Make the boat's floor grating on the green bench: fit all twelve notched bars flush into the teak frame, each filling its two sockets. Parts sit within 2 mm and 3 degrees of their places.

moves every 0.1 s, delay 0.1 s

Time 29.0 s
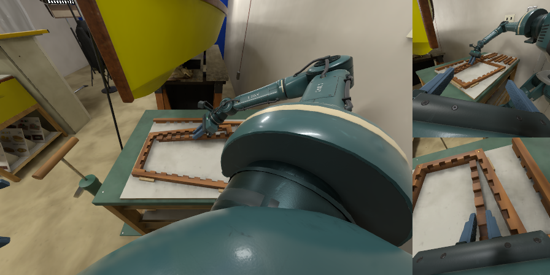C544 R489616374432574500498499600019e581535341 L407571276578507562560521423110e408596187 E447543

hold
R501495500
R501488500
R499477500
R497470498500500501500
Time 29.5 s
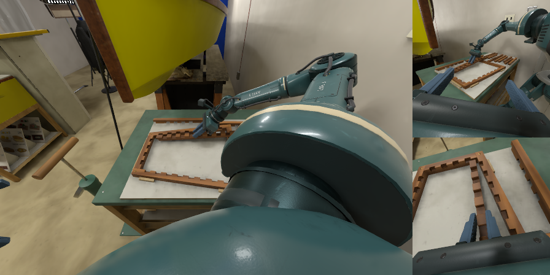C544 R489613373432574500498499600019e581534340 L407571276578507562560521423110e408596187 E447543

R494474497502500502500
R491485494504500503500
R490495493504501503500
R489500494504501503500
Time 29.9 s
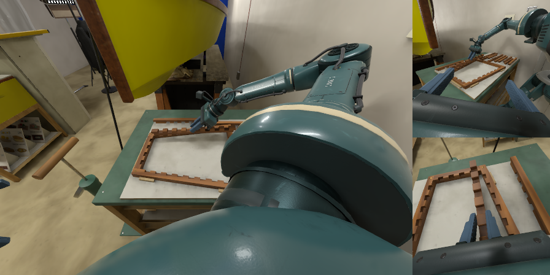C544 R486604372430572503499495600019e583529338 L407571276578507562560521423110e408596187 E447543

R490507494504500503500
R493513495503500502500
R496517497502500501500
R499517499
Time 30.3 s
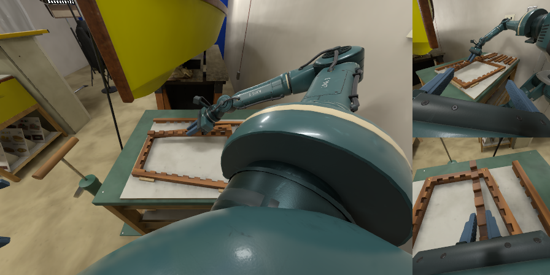C544 R483608370428569507500490599019e582530339 L407571276578507562560521423110e408596187 E447543

R500511500
hold
R500500500
hold
hold
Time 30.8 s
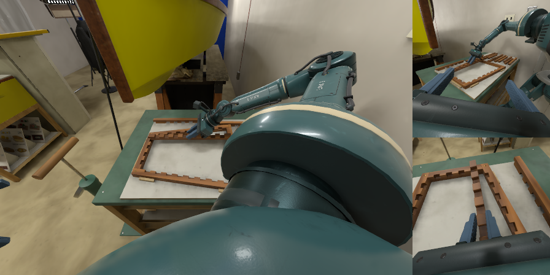C544 R483612370428569507499489599019e581533341 L407571276578507562560521423110e408596187 E447543

R500501500
R499503500501500500500
R499504500
R500505499
R500506500
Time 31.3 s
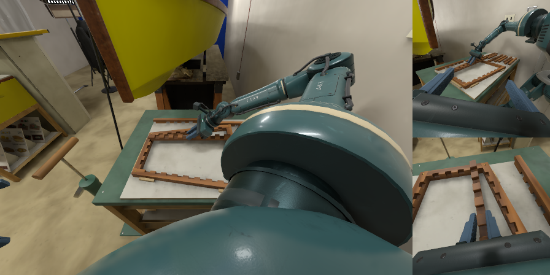C544 R482613370428569508499488599019e580534341 L407571276578507562560521423110e408596187 E447543

R500507500
R500506500
R500505500
R500504500
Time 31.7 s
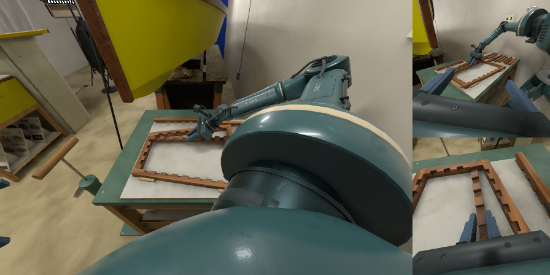C544 R482616369428569508499488599019e580536342 L407571276578507562560521423110e408596187 E447543

hold
R501502499
hold
R501502498499500500500
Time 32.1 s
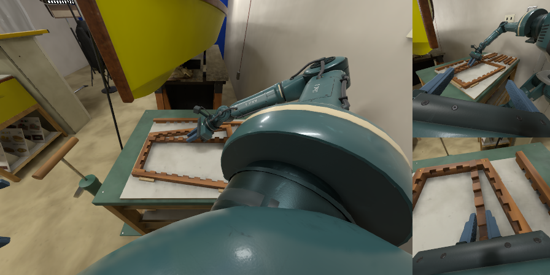C544 R482617369427568508500488599019e580536342 L407571276578507562560521423110e408596187 E447543

R500502499498499500500
R501503500496500499500
R501505501494500499500
R500506501494500499500
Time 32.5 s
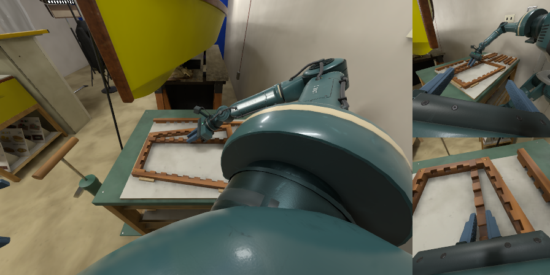C544 R482618369428569504499494600019e579538342 L407571276578507562560521423110e408596187 E447543

R500504501495500500500
R500502500
R499501500499500501500
hold
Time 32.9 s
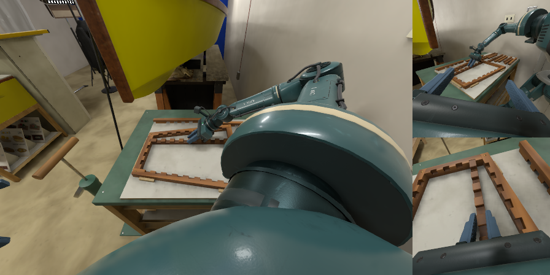C544 R483619369428569501499499600019e579539343 L407571276578507562560521423110e408596187 E447543

hold
R499501500500500500510
R499501500500500500508
hold
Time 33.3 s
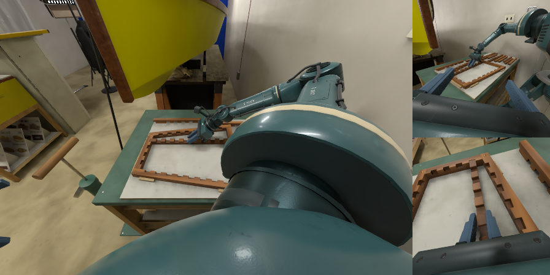C544 R482619369428569500499499600024e579539343 L407571276578507562560521423110e408596187 E447543

hold
R500499500
R500494500
R501488500
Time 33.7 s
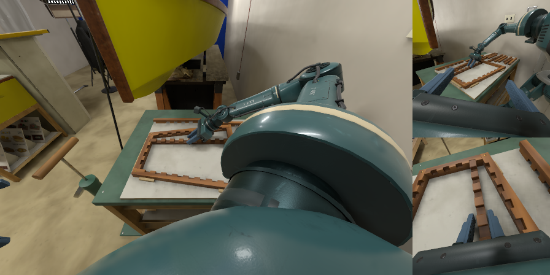C544 R482619369428569500499499600027e579539342 L407571276578507562560521423110e408596187 E447543

R504477501500503500500
R507471502500506500500
R513476503500511500500
R518487505500516501497
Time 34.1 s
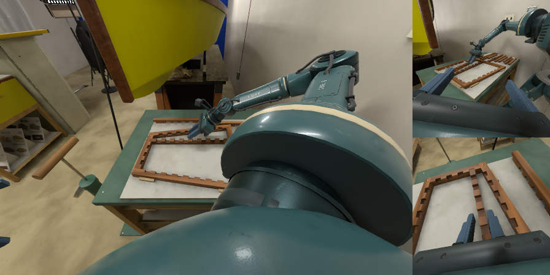C544 R484609370428569505506499600027e581533340 L407571276578506562560521423110e408596187 E447543

R521495506500518501500
R522499507500519501500
R523500507500519500500
R523501506499519500500
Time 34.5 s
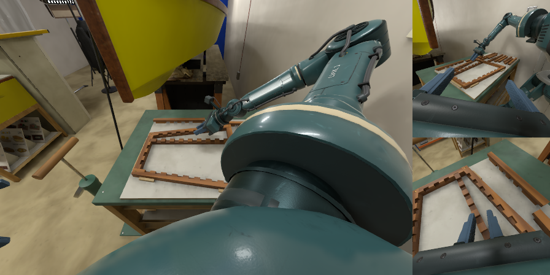C544 R494607373431568525533499594024e582520336 L407571276578506562560521423110e408596187 E447543

R523501506500519500500
R524500507500519500500
R524500507500519500500
R524501506500520500500e487485500
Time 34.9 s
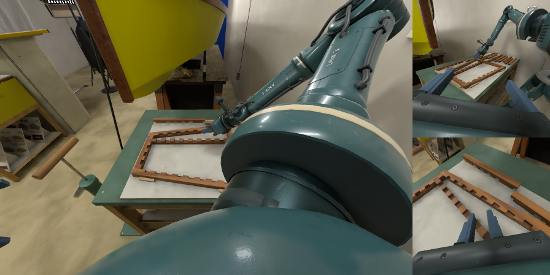C544 R504607375441568543558499581024e577509335 L407571276578507562560521423110e408596187 E447543

R524501506500519500500e488488501
R525500506500519500500e491490500
R525500505500519500500e493493500
R525501505500519500500e495495500
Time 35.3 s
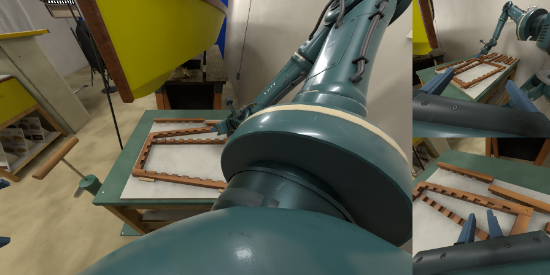C544 R514607378455568558579499561024e572503335 L407571276578507562560521423110e408596187 E447543

R525500505501519500500e495497501
R525500505501520500500e495497501
R525500504500519500500e495498501
R525501504500519500500
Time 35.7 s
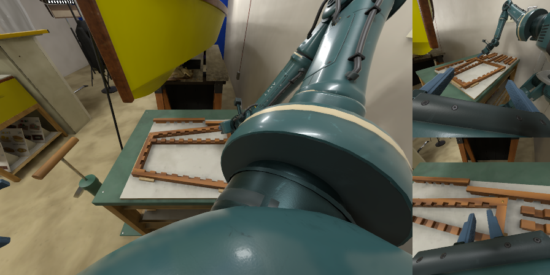C544 R526607380475567570594499534024e570501335 L407571276578507562560521423110e408596187 E447543

R526500504500519500500
R525500504500519500500
R525500504501519500500
R525501503501519500500
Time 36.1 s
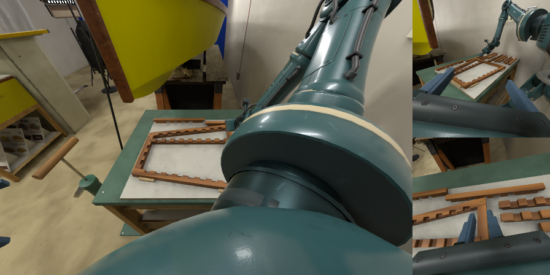C544 R536607382493567574600500509024e569501335 L407571276578507562560521423110e408596187 E447543

R525500503500519500500
R525500503500519499500
R526500502500519499500
R526500502500520500500
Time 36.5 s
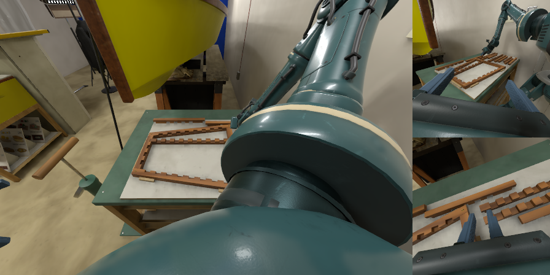C544 R547607383515566574598499481024e568502336 L407571276578507562560521423110e408596187 E447543

R525500502501520500500
R524500501501519500500
R525500501500519499500
R525500501500519499500
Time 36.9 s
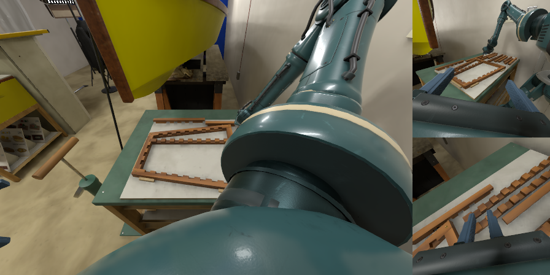C544 R558607383535565567588500453024e568503337 L407571276578507562560521423110e408596187 E447543

R525500501500519500500
R525500501500519500500
R524500500500519499500
R524500500500519499500
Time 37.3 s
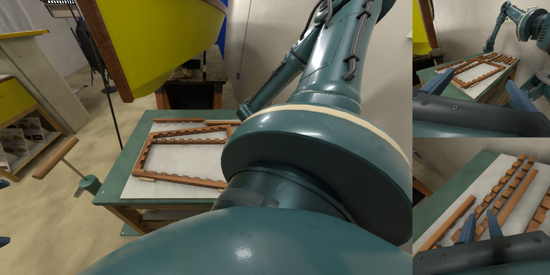C544 R568607384553565554572500430024e569503337 L407571276578507562560521423110e408596187 E447543

R524500500500519499500
R524500500500519499500
R523500499500519500500
R523500499500519500500
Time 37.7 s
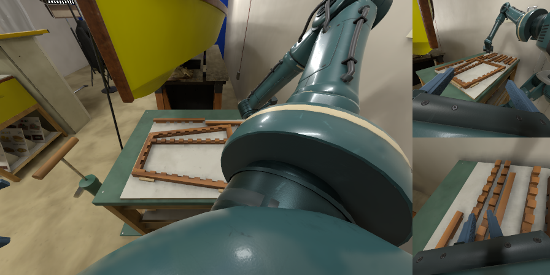C544 R579607384567565537549500413024e569506338 L407571276578507562560521423110e408596187 E447543

R523500500500519499500
R522501500500519499500
R522501499500520499500
R521502499500519499500
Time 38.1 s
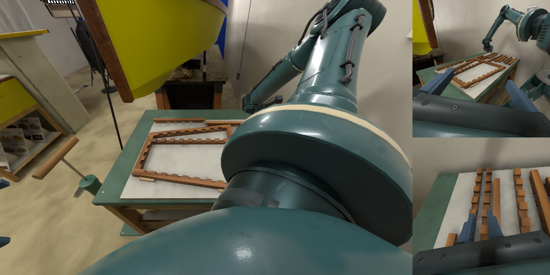C544 R590607384576564514518500402024e571510340 L407571276578507562560521423110e408596187 E447543

R518504499500515500500
R514506499500512500500
R508504500
R503502500500502500500
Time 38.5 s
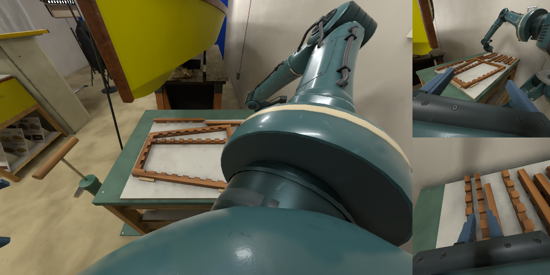C544 R596609383577564500501500400024e572514341 L407571276578507562560521423110e408596187 E447543

hold
hold
hold
R499503501504500499500
R498505502507500499500
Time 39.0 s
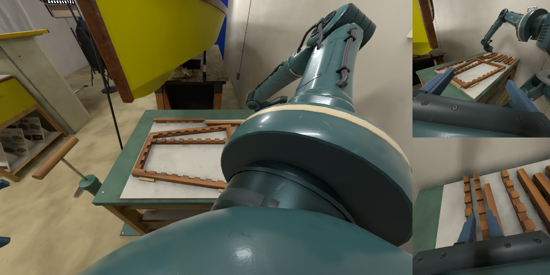C544 R596609383577564500500500400024e572514341 L407571276578507562560521423110e408596187 E447543

R499507501508500500500
R500507501508500500500
R500507500511500500500
R499507499513500500500
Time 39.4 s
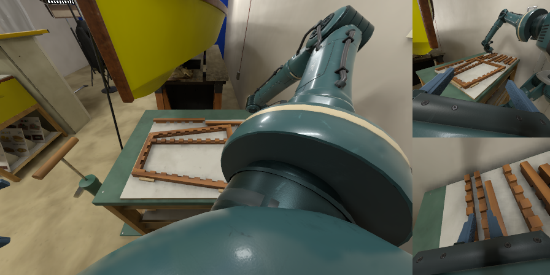C544 R596611384578563507500511401024e572515341 L407571276578507562560521423110e408596187 E447543

R500506499509500500500
R500505500
R500504500
R500503500
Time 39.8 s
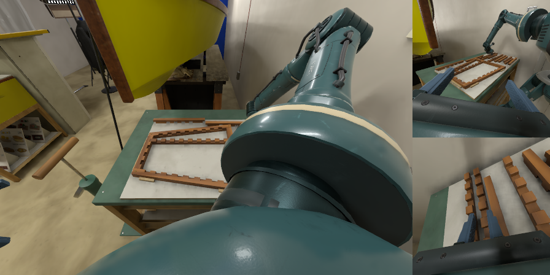C544 R596614384578561515500523403024e572516342 L407571276578507562560521423110e408596187 E447543

hold
hold
R500500499
R500501498499500500500
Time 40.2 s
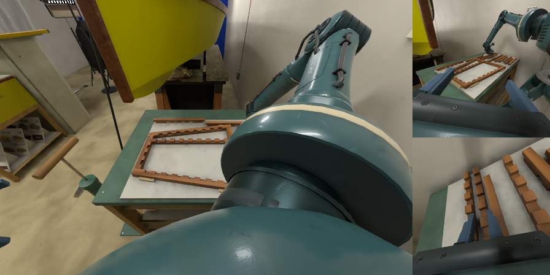C544 R596615384578561515500523403024e573517342 L407571276578507562560521423110e408596187 E447543

R500503499494500500500
R500505501488500500500
R500507501485500500500
R500508501485500500500
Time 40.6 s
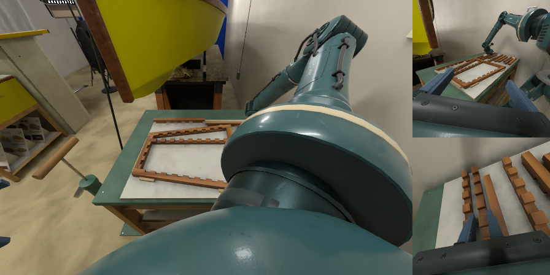C544 R596616383578563507500511401024e573519342 L407571276578507562560521423110e408596187 E447543

R500505500491500500500
R500502500
hold
R500500500500500500476
hold
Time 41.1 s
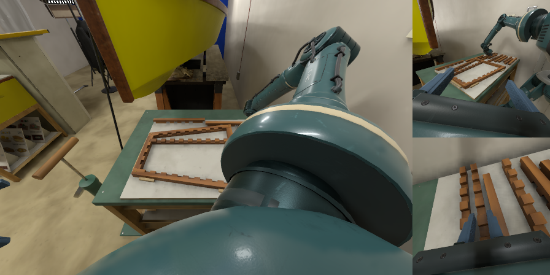C544 R596618384578563501500501400024e574523343 L407571276578507562560521423110e408596187 E447543

hold
hold
R500499501
R500494501
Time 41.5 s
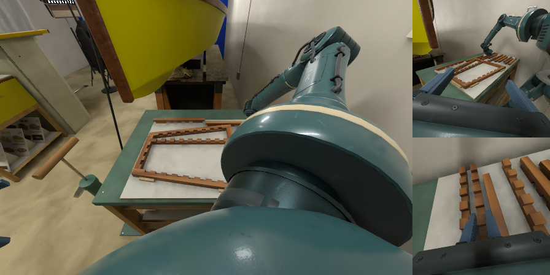C544 R596618383578563500500500400019e574523343 L407571276578507562560521423110e408596187 E447543

R500488501
R498477500500498500500
R496469500500496500500
R490473501499491501500
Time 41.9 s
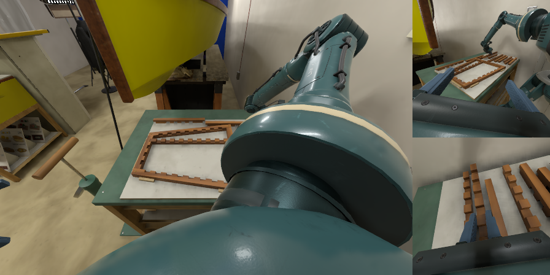C544 R595611384577563502503501400019e573518342 L407571276578507562560521423110e408596187 E447543

R484484502499486502500
R480492503499483502500
R478496503499482502500
R477497503499481502500
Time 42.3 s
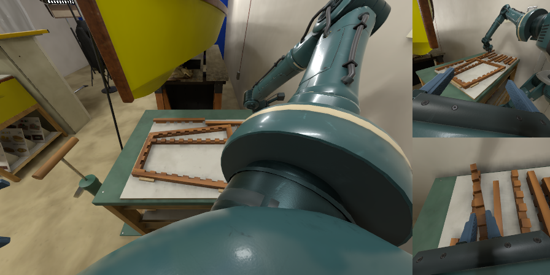C544 R587605385573566520527499404019e571507338 L407571276578507562560521423110e408596187 E447543

R477497503499481502500
R477498502499481502500
R476498502498481502500
R476498502498481501500
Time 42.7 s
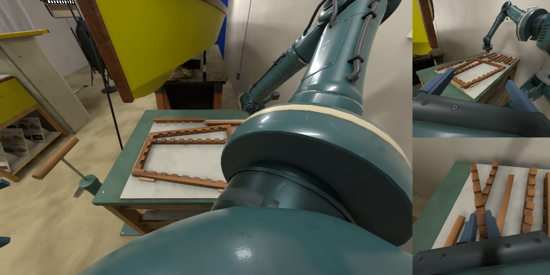C544 R578604386564568536550499414019e570503336 L407571276578507562560521423110e408596187 E447543

R476497501499481501500
R476498500499480501500
R477498500498481501500
R476498500498481501500
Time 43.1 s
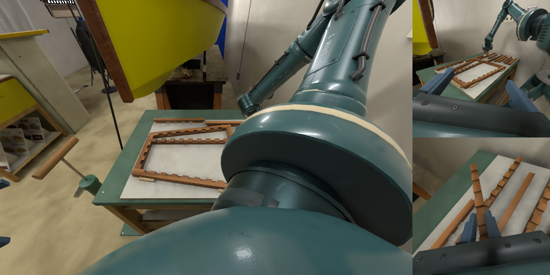C544 R567603386550570551573497432019e569500334 L407571276578507562560521423110e408596187 E447543

R475498500498481501500
R475498500499481500500
R475499499499481500500
R475499498499480500500
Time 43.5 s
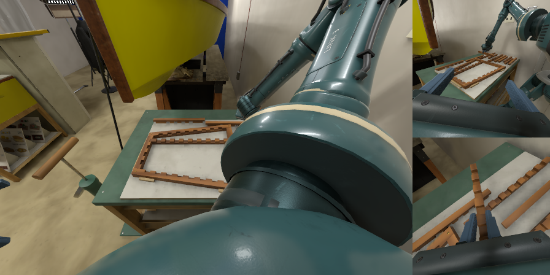C544 R557602386534571562589496455019e569497332 L407571276578507562560521423110e408596187 E447543

R476499497499481500500
R475499497499481500500
R475499497499481500500
R475499496500481500500
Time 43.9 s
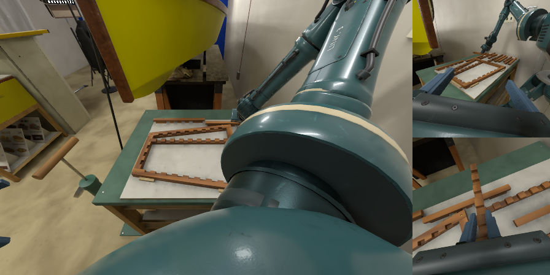C544 R546602385515572567598495483019e569496331 L407571276578507562560521423110e408596187 E447543

R475500495500481500500
R475500494500481499500
R475500494500481499500
R475500493500480500500
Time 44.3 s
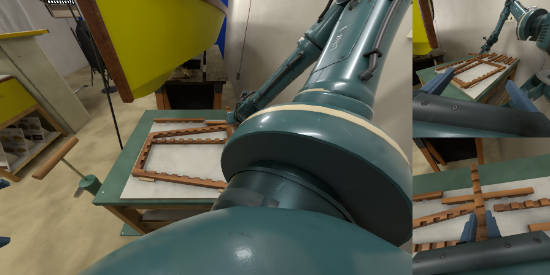C544 R535602383496572569599494512019e570496330 L407571276578507562560521423110e408596187 E447543

R475500493501480500500
R475500493501481500500
R474501492501481500500
R475501491501481500500
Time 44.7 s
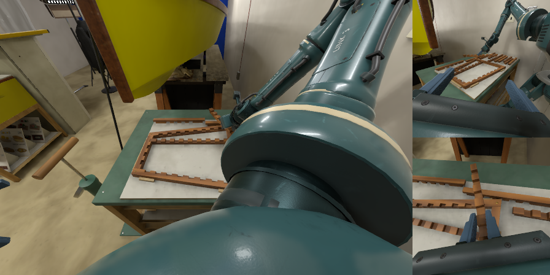C544 R524602380477572565591493540019e572497330 L407571276578507562560521423110e408596187 E447543

R476501491501481500500
R476501491502481501500
R475501490502481501500
R475501489501481501500
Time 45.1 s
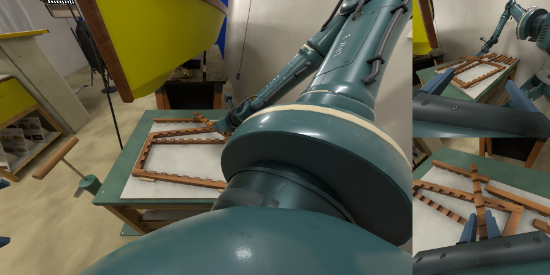C544 R512603375457570556574492567019e575502331 L407571276578507562560521423110e408596187 E447543

R475501489501480501500
R476501488502480501500
R476502488502481501500
R475502487502481502500
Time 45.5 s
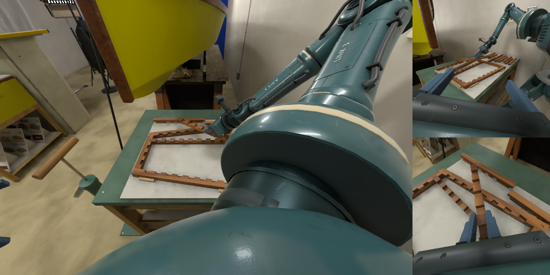C544 R503603370443569545555491583019e577505332 L407571276578507562560521423110e408596187 E447543

R476502487502480502500
R477501487501481502500
R477502487501481502500
R476502487501481502500
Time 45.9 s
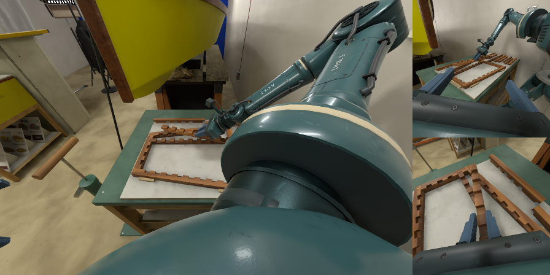C544 R493605365431567527529491595019e580513334 L407571276578507562560521423110e408596187 E447543

R477502487501481502500
R481505488501484502500
R486509491501488502500
R492513495501493501500
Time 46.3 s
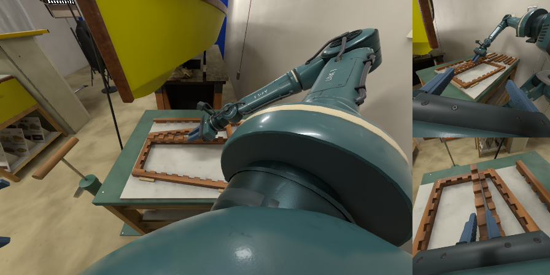C544 R484607360424565509503490599019e582523337 L407571276578507562560521423110e408596187 E447543

R497513498
R500510499
R500504500
hold
